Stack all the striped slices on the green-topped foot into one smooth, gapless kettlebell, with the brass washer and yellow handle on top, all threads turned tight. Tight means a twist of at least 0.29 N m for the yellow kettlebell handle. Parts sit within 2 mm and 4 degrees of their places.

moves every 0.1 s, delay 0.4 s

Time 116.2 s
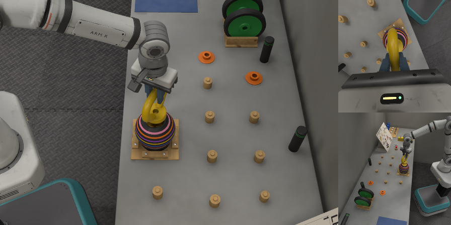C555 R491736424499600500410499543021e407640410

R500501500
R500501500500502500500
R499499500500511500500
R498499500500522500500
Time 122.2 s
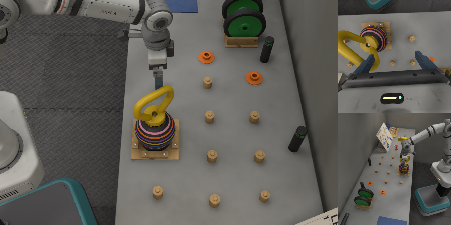C555 R495738446500600500487500599109e414644417

R468499475500482500500
R462499483499483500500
R460499492499483500500
R461500504499482500500
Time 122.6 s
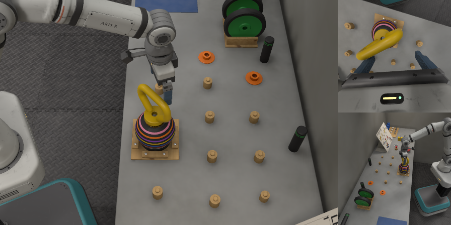C555 R493738433500600500461500592109e408641412

R467500513500482501500
R476500520500483501500
R486500524500483500500
R498499524500482500500
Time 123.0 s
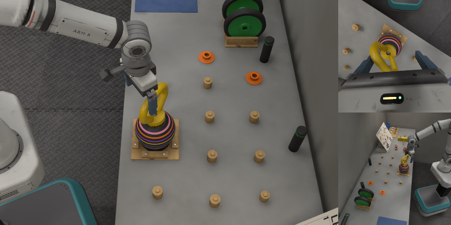C555 R475738427501600500435501576110e394637409

R508500522500482501500
R519500514500482500500
R525500505500482500500
R528499492500483500500
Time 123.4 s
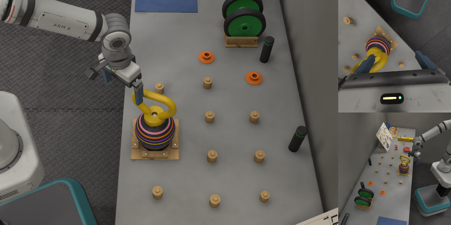C555 R468738435501600500419500559110e390636410

R528500482500483500500
R524500471499482500500
R516500464499482500500
R505500460500482499500
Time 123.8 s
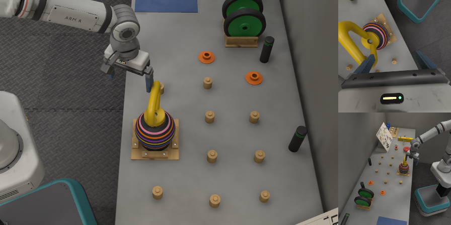C555 R476738439500600500406500535109e398638412

R496500458500482499500
R486499461499483500500
R477500468499483500500
R472500479500482500500
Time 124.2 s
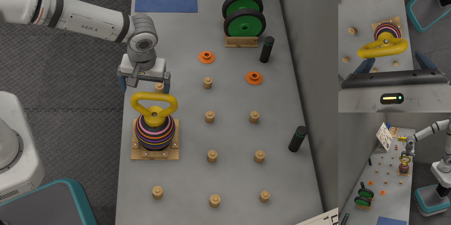C555 R485738427499600500400499509110e403639409

R469500488499482500500
R472499500499482500500
R477499510500482500500
R486500518500482500500
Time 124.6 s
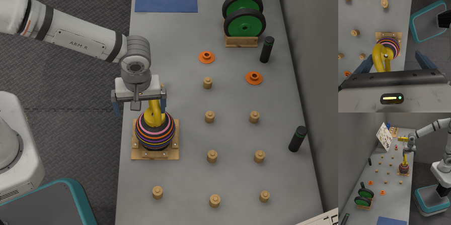C555 R479738412500600500402500483110e395637405

R496500522500483500500
R509500524500483500500
R519500521500482500500
R529500514500482500500
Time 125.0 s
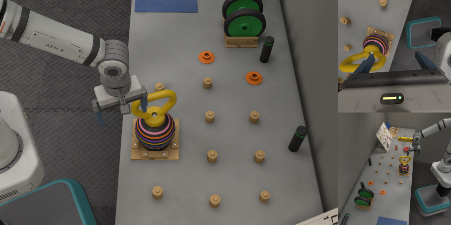C555 R468738413500600500410500457110e386635405

R535500507500482500500
R539500496500482500500
R538500486500482500500
R532500479500483500500
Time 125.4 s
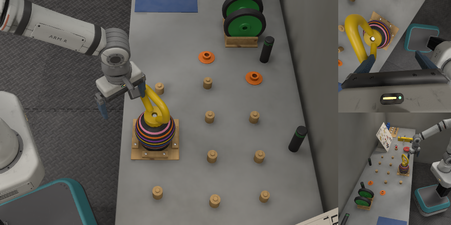C555 R472738422500600500424500435109e393636407

R525500476500483500500
R518500478500482499500
R513500483499483499500
R507500490499490499500
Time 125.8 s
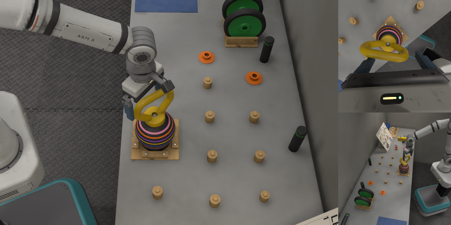C555 R488738419500600500445500417110e406640408

hold
R499500499500500500500
R499500500
R499500501500500500460
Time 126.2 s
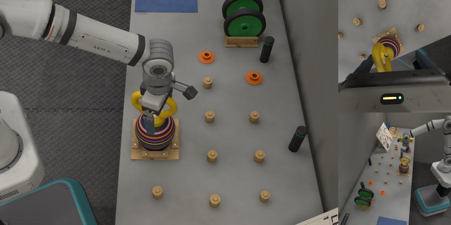C555 R496738411500600500467500406110e411642406

R497501508500500500460
R494502515500500500460
R493503519500500500460
R493503519500500500460
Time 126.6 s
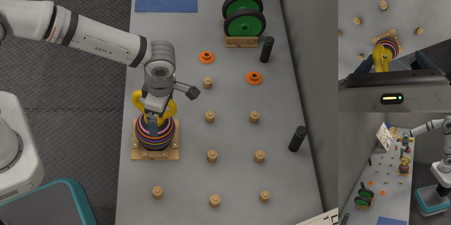C555 R496738411500600500468500405110e411642406

R493503517500500500460
R494503515500500500460
R496502511500500500460
R497501508500500500460
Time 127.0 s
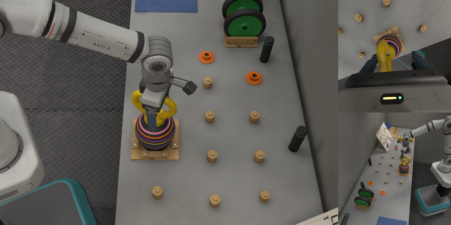C555 R493739417500600500468500405081e409641408

R498501505500500500460
R498500503501501500460
R499500501501507500500
R500500500500515500500
